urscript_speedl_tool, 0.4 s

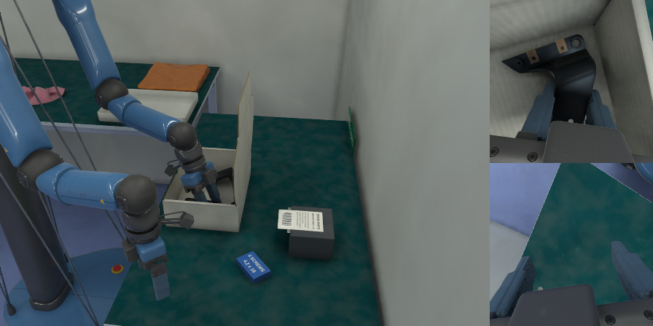R -197 709 639, 2 100 -1, -52 2 85, 94. L -94 770 955, 33 92 -21, -53 0 -85, 39. Base. Camera 802, 0 55 84, 100 0 0

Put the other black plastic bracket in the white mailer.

speedl(in_tool([0.000, 0.000, 0.000, 0.00, 0.00, 0.00]), a=5) # right
rq_move(0) # right
speedl(in_tool([0.000, 0.000, 0.001, 0.00, 0.00, 0.00]), a=5) # left
rq_move(89) # left
set_base([0.000, 0.000, 0.000])
